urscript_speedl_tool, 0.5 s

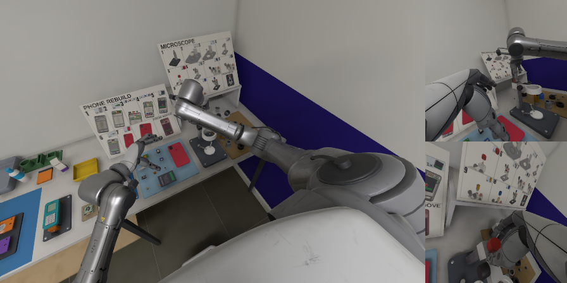R -64 535 620, 0 100 0, 29 0 96, 36, tips 14 25 134, 26 77 135, 7 77 136, -11 43 71. L -215 519 372, 48 73 48, 9 50 -86, 104, tips 9 10 133, 25 -112 135, 7 -113 135, -11 -113 131. Base. Head -29 50. Camera 742, 0 77 64, 100 0 0

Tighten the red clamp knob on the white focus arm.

speedl(in_tool([-0.002, -0.002, 0.000, 0.00, -0.02, -1.63]), a=5) # right
rq_move(165) # right
set_thumb([0.000, 0.000, 0.000]) # right
set_index([0.000, 0.000, 0.000]) # right
set_middle([0.000, 0.000, 0.000]) # right
set_ring([0.000, 0.000, 0.000]) # right
speedl(in_tool([0.001, 0.000, 0.001, 0.00, 0.00, 0.00]), a=5) # left
rq_move(0) # left
set_thumb([0.000, 0.000, 0.000]) # left
set_index([0.000, 0.000, 0.000]) # left
set_middle([0.000, 0.000, 0.000]) # left
set_ring([0.000, 0.000, 0.000]) # left
set_base([0.000, 0.000, 0.000])
set_head([0.00, 0.00])
